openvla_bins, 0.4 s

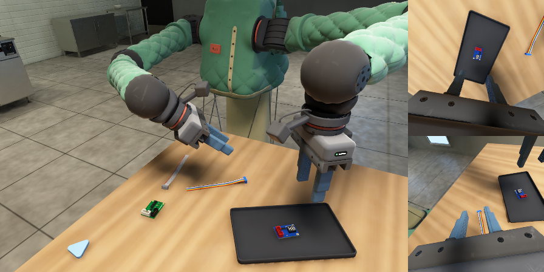R 49 19 617, 78 47 41, 15 50 -85, 36. L 193 89 481, 5 86 51, -14 -50 85, 46. Camera 456, -4 -86 -51

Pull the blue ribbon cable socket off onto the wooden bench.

done
